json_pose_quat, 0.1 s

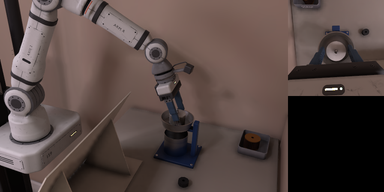R 619 119 1010, 37 3 -93, 5 -100 -1, 66. Base. Camera 846 -726 1499, -35 83 -44, 92 39 1
{"arm": {"position": [0.619, 0.119, 1.010], "rotation": [0.008, -0.982, -0.026, -0.188], "gripper": 0.066}, "base": [0.000, 0.000, 0.000]}

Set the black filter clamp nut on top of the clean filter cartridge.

{"arm": {"position": [0.625, 0.107, 1.051], "rotation": [0.004, -0.985, -0.006, -0.174], "gripper": 0.052}}
